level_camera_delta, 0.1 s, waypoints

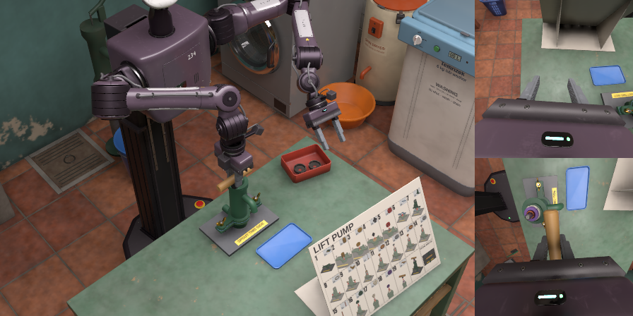R -43 1256 1155, 0 100 -1, 67 -1 -74, 23. L 271 1336 1384, 38 70 -60, -84 0 -54, 57. Base. Camera 1547, -2 71 70, 100 3 0

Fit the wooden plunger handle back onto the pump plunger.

R506473561501500501486 L500500500 B500500500
